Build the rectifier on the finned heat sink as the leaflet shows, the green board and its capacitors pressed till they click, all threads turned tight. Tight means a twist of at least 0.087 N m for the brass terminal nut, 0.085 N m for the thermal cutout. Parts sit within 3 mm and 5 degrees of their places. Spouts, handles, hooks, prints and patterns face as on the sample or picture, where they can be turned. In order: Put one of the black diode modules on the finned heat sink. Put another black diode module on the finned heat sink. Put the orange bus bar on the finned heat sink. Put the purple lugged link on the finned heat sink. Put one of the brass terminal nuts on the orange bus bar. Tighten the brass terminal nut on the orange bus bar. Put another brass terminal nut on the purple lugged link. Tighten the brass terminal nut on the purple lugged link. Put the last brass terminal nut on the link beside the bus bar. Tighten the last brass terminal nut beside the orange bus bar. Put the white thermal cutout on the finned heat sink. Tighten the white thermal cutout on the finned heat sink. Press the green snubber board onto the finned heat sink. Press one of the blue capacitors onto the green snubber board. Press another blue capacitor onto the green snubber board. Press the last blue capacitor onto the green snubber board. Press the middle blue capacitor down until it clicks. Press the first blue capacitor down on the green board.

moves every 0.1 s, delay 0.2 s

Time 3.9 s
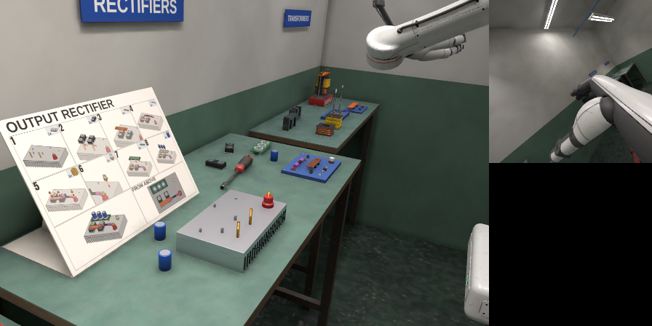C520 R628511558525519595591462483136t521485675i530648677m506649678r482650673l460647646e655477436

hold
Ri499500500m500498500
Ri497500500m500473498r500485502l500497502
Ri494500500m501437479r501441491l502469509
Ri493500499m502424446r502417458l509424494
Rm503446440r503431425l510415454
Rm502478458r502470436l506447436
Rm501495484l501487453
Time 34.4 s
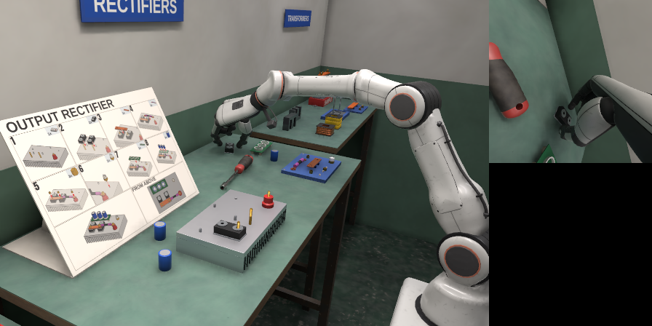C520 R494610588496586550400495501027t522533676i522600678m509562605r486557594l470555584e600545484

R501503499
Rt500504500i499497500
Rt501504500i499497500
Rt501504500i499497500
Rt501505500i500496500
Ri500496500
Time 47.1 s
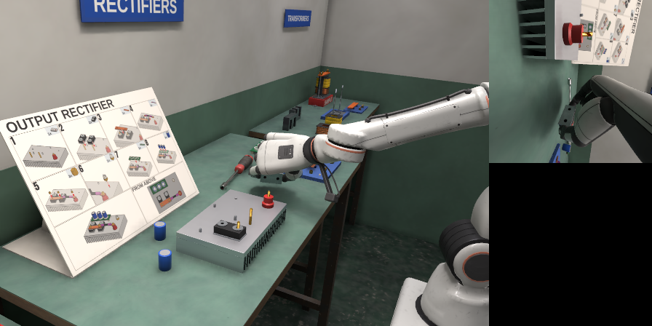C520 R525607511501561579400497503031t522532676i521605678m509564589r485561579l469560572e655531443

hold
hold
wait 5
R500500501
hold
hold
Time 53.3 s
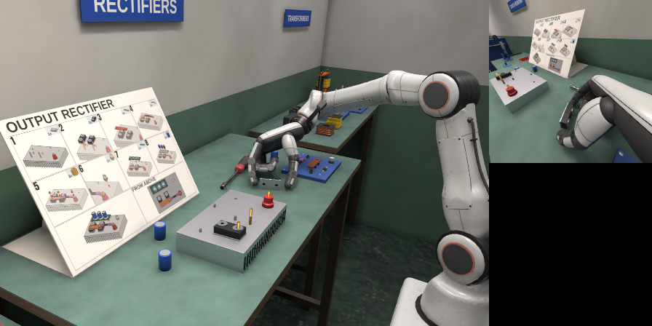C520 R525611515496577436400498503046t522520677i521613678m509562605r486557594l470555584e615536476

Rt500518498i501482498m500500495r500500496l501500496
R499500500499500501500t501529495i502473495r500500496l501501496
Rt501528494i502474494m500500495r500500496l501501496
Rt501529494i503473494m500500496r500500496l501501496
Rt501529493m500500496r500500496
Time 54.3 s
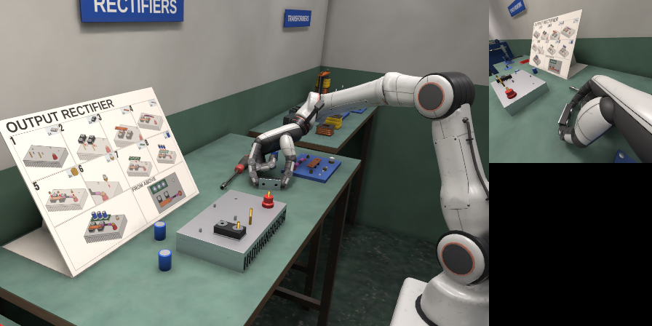C520 R524611516496574433400498503031t522530676i522603677m509562593r486558583l470558575e614537479

Rm500502498r500502498l500501499
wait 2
R501497499m500500499r499502499
R501494499501500500500
R500492499503500500500
R500493498507500500500
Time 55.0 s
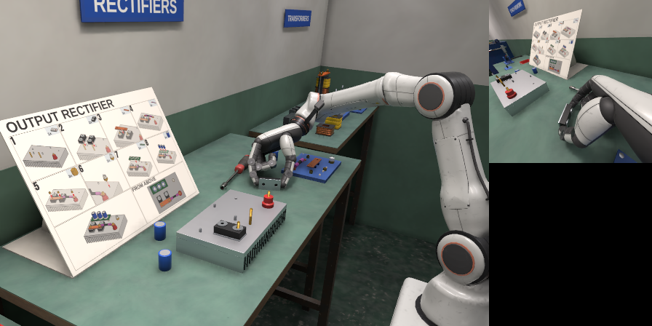C520 R524611516496574433400498503032t522530676i522603678m509564589r486560580l469559572e614537479

R501493496512500500500
R501493495517500500500
R501493494522501499500
R501493493525501499500
R500494492527501499500
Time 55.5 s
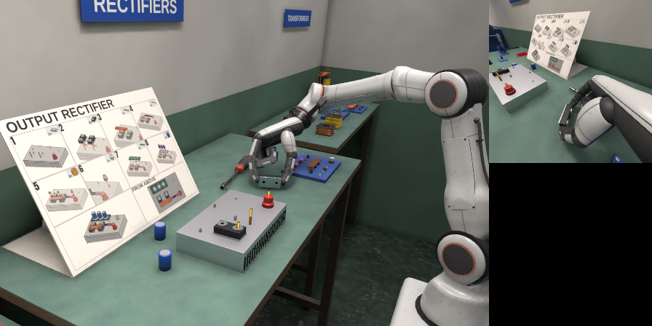C520 R524609515496584446400497502032t521530676i522603678m509564589r485561580l469559572e617534471

R500495492528501499500
R500496492527500499500
R501497493527500499500
R501499493527501499500
R501499492527501499500
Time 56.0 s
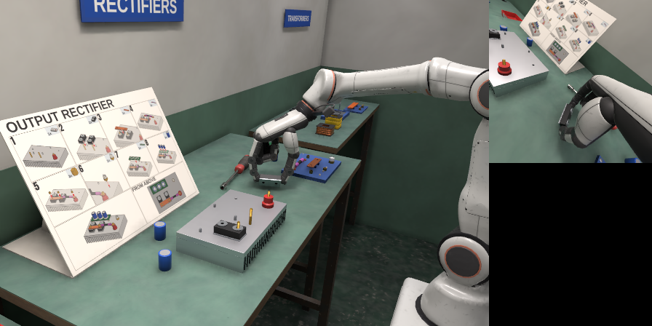C520 R524608514498600492400498503032t521530676i522603678m509564589r485561580l469559572e631529451

R500500493526500499500
R500500493523500499500t503528493
R500501494520500500500
R500502495517500500500
R500502496515500499500
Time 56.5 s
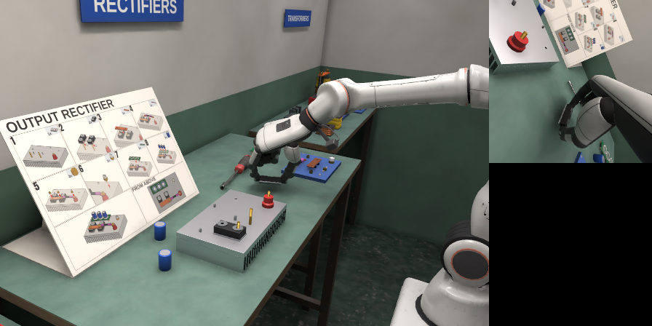C520 R524608513499592539400498503032t521530676i522603678m509564589r485561580l469559572e646530440

R500502497514501499500
R500502498513501499500
R500502498512500500500
R500502498512500500500
R501503498512500499500
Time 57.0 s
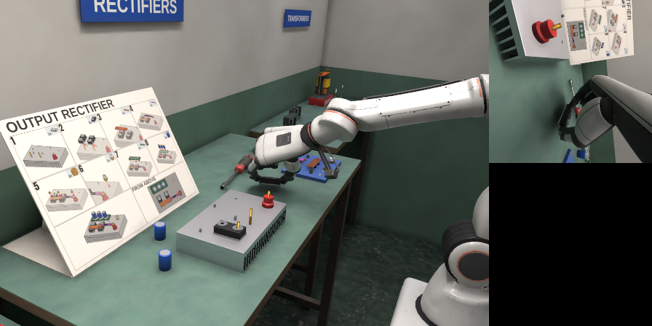C520 R524608512500578563400498503032t522530676i522603678m509564589r485561580l469559572e652531441

R500503498512500499500
R500503498511500500500
R500504499507500500500
R500504500
R500504500
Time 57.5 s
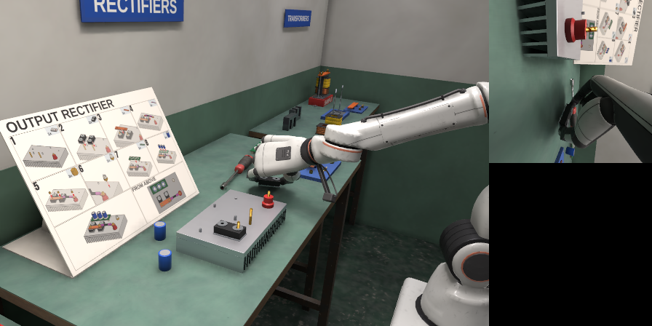C520 R524609512500562578400497503032t522530676i522603678m509564589r485561580l469559572e652531443

R501503500
hold
hold
hold
R500500500500500498500
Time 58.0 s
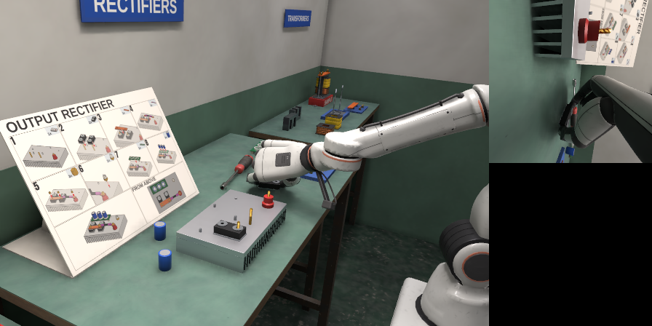C520 R524611512500561579400497502032t522530676i522603678m509564589r485561580l469559572e652531444

R499502500500500497500
R499503500500500497500
R500503500500500497500t502522496i502479496
Rt501507499i501493499
Rt500499500i500501500
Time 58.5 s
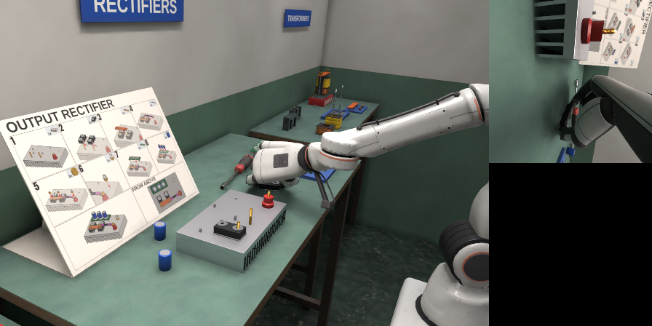C520 R524612512503561580400501502032t522530676i522603678m509564589r485561580l469559572e650530444

Rt500499500i500501500
Rt500498500i500501500
Rt500498500i500502500
Rt500494500i500505500m500499503r500499502l500499502
Rt500493500i500507500m500499508r500500505l500500504
Rt500495500i500504500m500497510r500498505l500499505
Rm500499510r501495506l501497507
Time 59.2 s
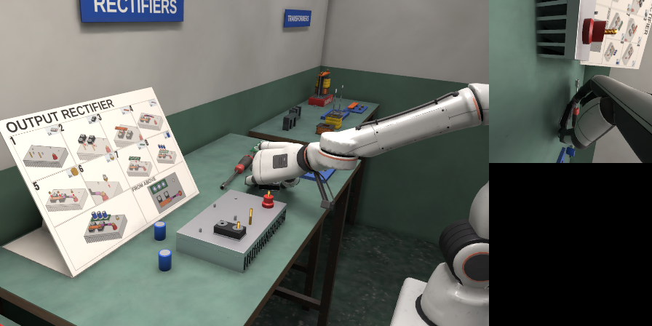C520 R524612512503560580400502502040t522524676i522609678m509563591r485560581l469559574e649530444

Rm500500508r500497506l501497506
Rr500498505
Rm500500503l501500502
Rr500500503l501500502
Rm500500501l501500502
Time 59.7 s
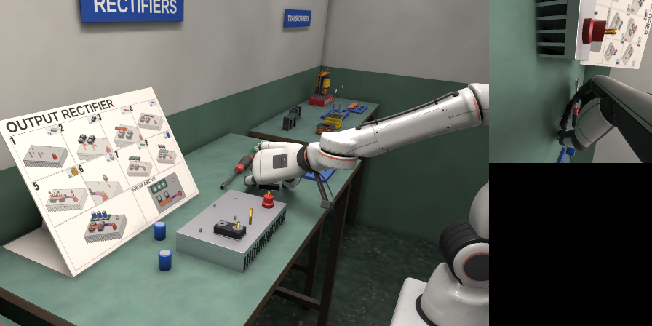C520 R524612512503560580400502502045t522521676i522612678m509562604r486556590l469556582e649530444

Rr500501502
Rr500501502
R500499501
R500495501
R501491500t500504500i500498500
R501487500500501500500t500509500i500492500
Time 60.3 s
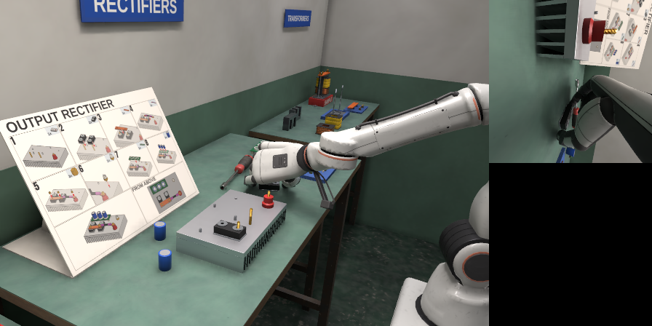C520 R524612512503560580400502502045t521521676i522612678m509562605r486557594l470556584e649530444

R500485501499503500500t500501500i500498500
R499489501496506501500t500508499i500493499m500500499r500500498l500500499
R499494502492510502500t500501500i500498500m500500501r500500499l500499500
R498496503489515503500t500504500i500496500r500500501
R498494503486519504500t500503501i500497501m500500501r500500501l501500501
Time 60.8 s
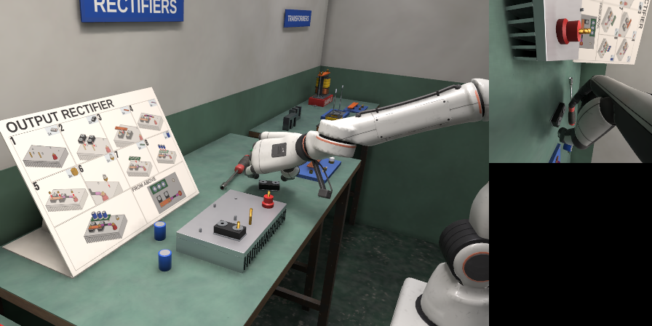C520 R524607512508564577400502509034t522528676i522605677m509562605r486557593l470556584e650530444

R498494503485522505500i500496500
R499494504485522506500t500505500i500495500m500500499
R499495505486522508500t501516497i501484497m500500496r500501496l500501497
R500495505487522509500t500503499i500497499m500501500r500500499l500500499
R501495504487523511500t499496501i499504501m500500501r500500501l500500501
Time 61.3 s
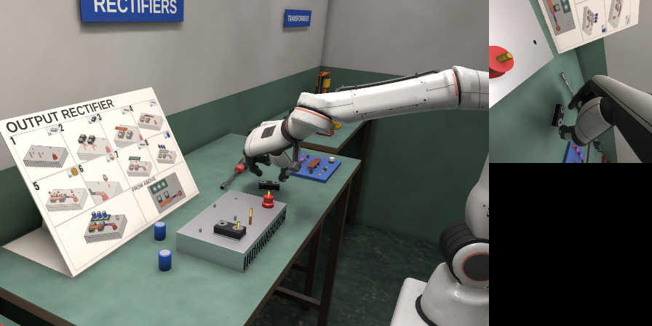C520 R523605512525583550410500544025t522534677i522599678m509561605r486557594l470555585e639529446

R502496504488522512500
R503496504490522512500t500496501m500500501
R503496504491522513500
R503496503492522514500
R504496503493522515500
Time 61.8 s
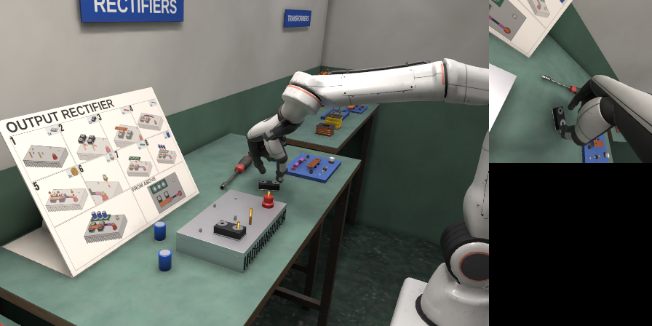C520 R524604512521596519437498578026t521533677i521600678m509562605r486557594l470556585e634529447

R504497503494521515500
R504497502495521515500
R505497502497521516500
R505497501498521516500
R505497500499519514500
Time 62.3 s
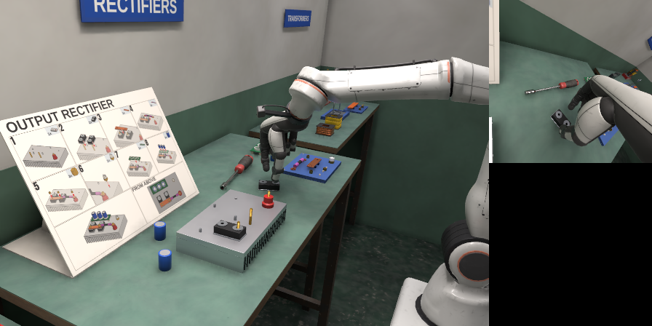C520 R524602513496600502474497597026t521533677i521600678m509562606r486557594l470556585e637529446

R504498500500516511500
R503500501501511508500
R501501501501506505500
R501503500500503502500
R501504500
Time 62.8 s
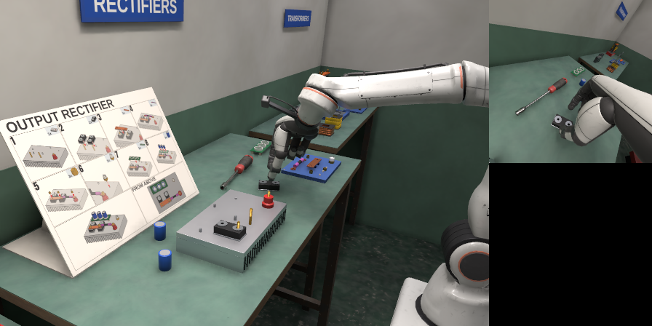C520 R525601514475597505504495600027t521533677i521600678m509562606r486557594l470556585e642529445

R500503500
hold
hold
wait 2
R501503500500499500500
R500506500
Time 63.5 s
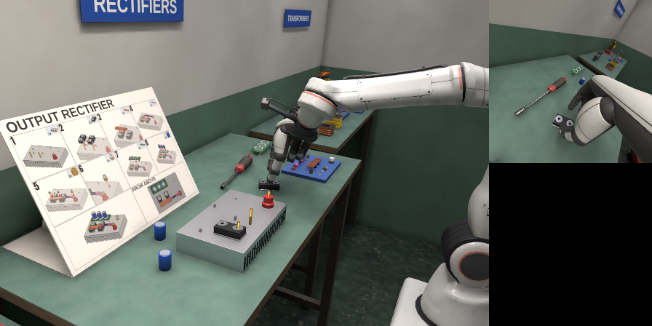C520 R525603513474597506505496600027t521533677i521600678m509562606r486557594l470556585e642529445

R500509500500499500500
R500511499500498500500
R500512499
R500510500
R501509500
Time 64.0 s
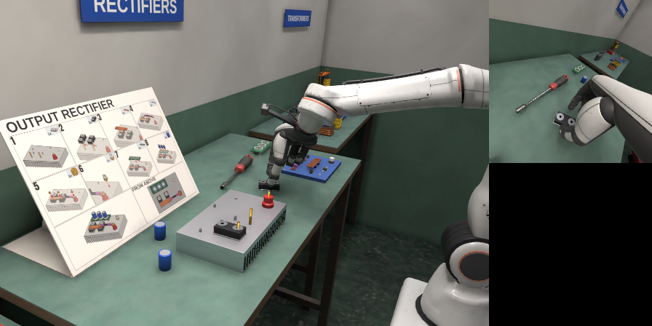C520 R524607513475597505503496600027t521533677i521600678m509562606r486557594l470556585e642529445

R501506500t500504500i500496500
R500504500t500507500i500494500
R500503500i500493500
Rt500506500i500493500
Rt500506500i500493500
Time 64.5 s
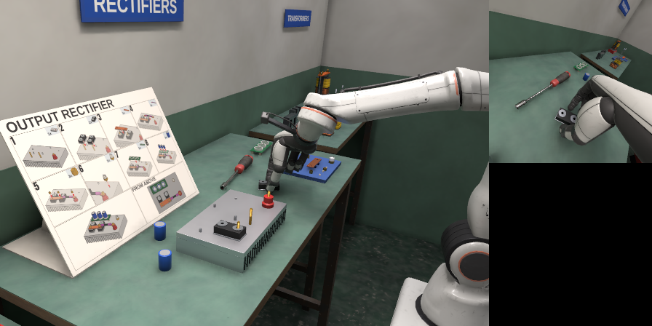C520 R524611513474597505503496600022t521536677i522597679m509562606r486557594l470556585e641529445

Rt500506499i500493499
Rt500506499i500499499
Rt500503499
Rt500511497i502489497m500500498r500500498l500500498
R501502501t501520494i503478494m500499495r500500496l501500496
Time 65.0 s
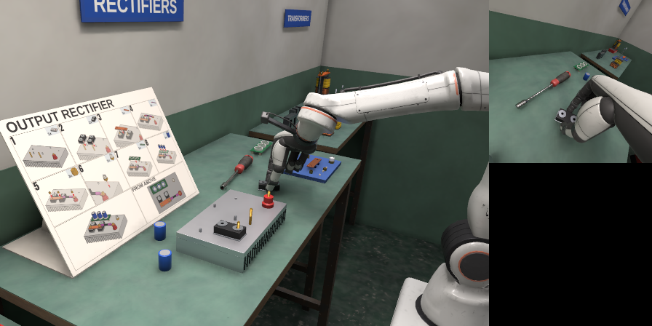C520 R524611513474597505503496600014t522541677i522590678m509562606r486557594l470556585e641529445

Rt502527491i505471490r500500496
Rt502528491m500500495r500500496l501501496
Rm500500495r500500496l501501496
Rr500500496
Rm500500496r500501496l500501497
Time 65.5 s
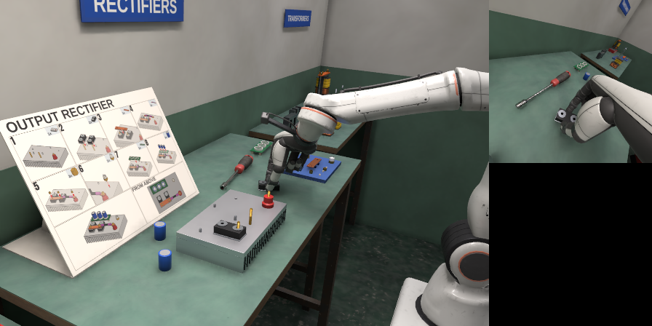C520 R524611513474597505503496600011t522542676i524587678m509562600r486557589l470556580e641529445

Rm500500496r500501496l500501497
R501497501
R501492500m500500496r499501496l500501497
R500485498t502524493i502476492m500501496
R498480494500502500500t503517496i501484495r499501497l500501497
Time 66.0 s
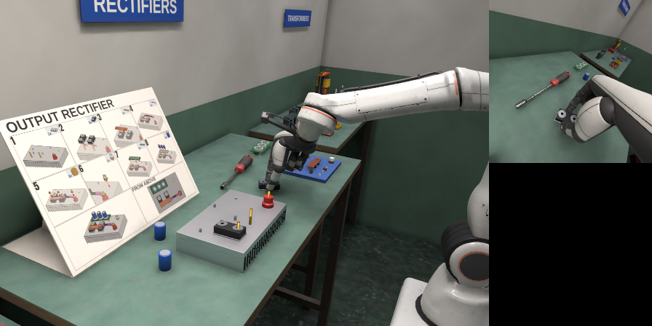C520 R524611513475597505503496600011t522542676i524587678m509562593r486558583l470558575e641529445

R495474485500504500500t502514497i501487496m500502498r500502498l500501498
R491470475500505500500t502517496i502484495l500501499
R486470464500506500500t503520494i503481494r500502499
R484474458499507500500t503523493i504479493
R482478453499508500500t503525492i504476492
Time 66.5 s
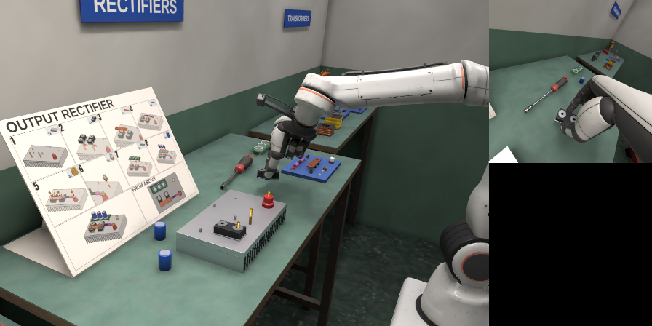C520 R522598505474596507509495599012t522542677i522587678m509564589r486560579l469560572e641529445

R482481450499509500500t503527491i504473490
R482484449499510500500
R482487450499510500500
R482488448498509500500
R484490448498508499500
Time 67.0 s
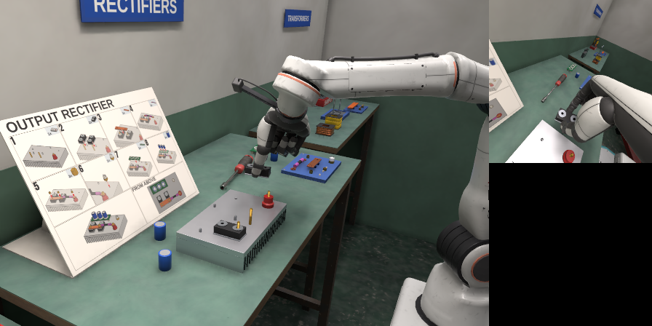C520 R513587479476596512526494596012t522543676i522587678m509564589r486561579l469560572e630529447

R486491449499508499500
R488494451499507500500
R493499459498505500500
R496503469498504500500
R498507478
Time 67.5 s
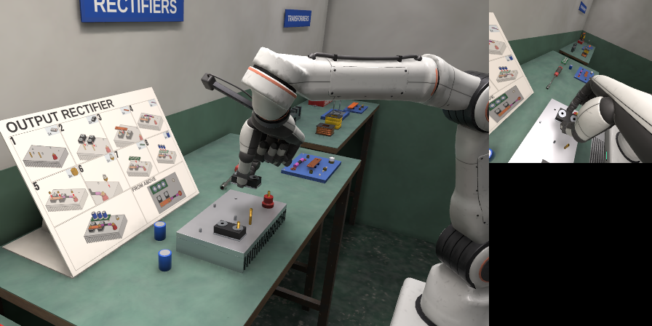C520 R506582452478596516540494591012t522543676i522587678m509564589r486561579l469560572e611532441

R499509487499501500500
R501509494
R501508498
R501507500
R501504501
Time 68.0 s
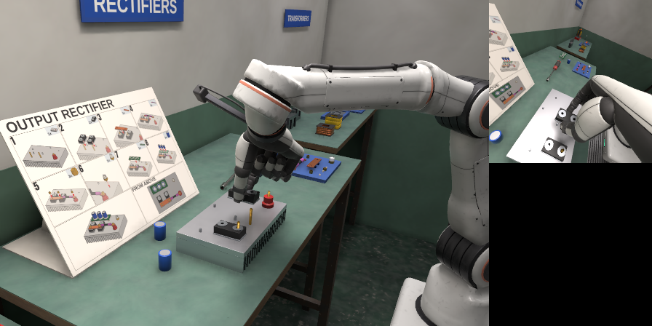C520 R505587444479597515543495590012t522543676i522587678m509564589r486561579l469560572e606534437

hold
hold
R501499500
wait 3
R501501501
R501502501
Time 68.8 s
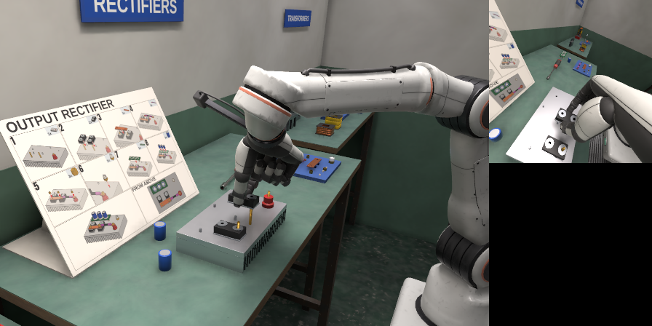C520 R505589444479597515543496590012t522543676i522587678m509564589r486561579l469560572e606534437

R501503500500499500500
R501502500
R502502500
R501501501
R501501501
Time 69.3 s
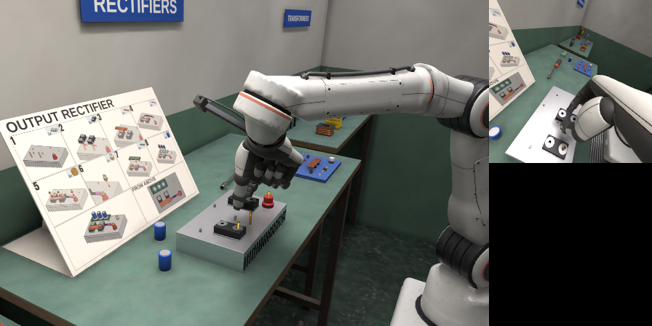C520 R505590443479597515542495590012t522543676i522587678m509564589r486561579l469560572e607534437

R501501501
R501501500
R501501500
hold
hold
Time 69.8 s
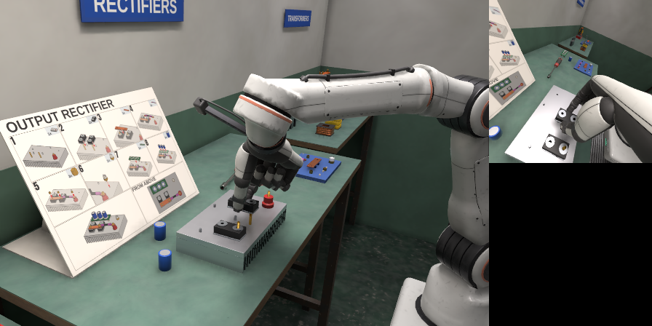C520 R505592443479597515542496590012t522543676i522587678m509564589r486561579l469560572e607534437

hold
hold
hold
R502499501
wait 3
R501502501
R500505501
R500507501
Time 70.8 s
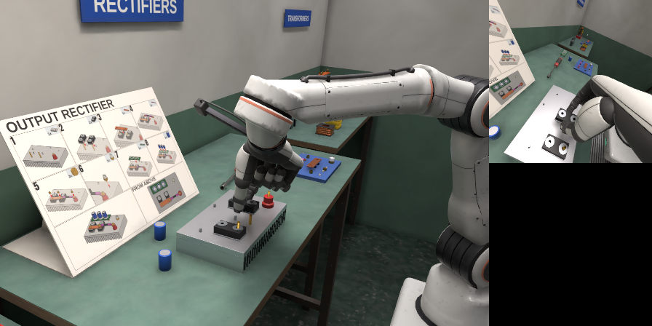C520 R505592444479597515542496590012t522543676i522587678m509564589r486561579l469560572e607534437

R501507500
R501506500
R501504501
R501502501
R501501501
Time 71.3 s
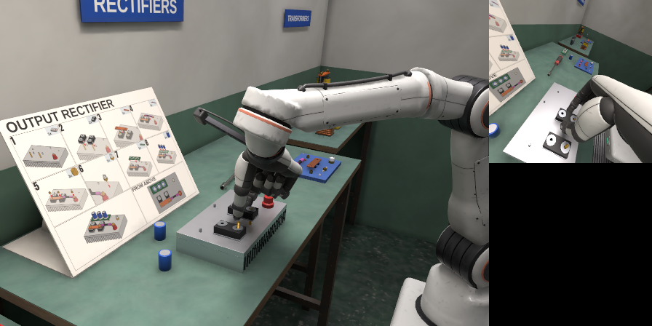C520 R505596444479597515542496590012t522543676i522587678m509564589r486561579l469560572e607534437

hold
hold
hold
R501502500
R501505500
R501506501
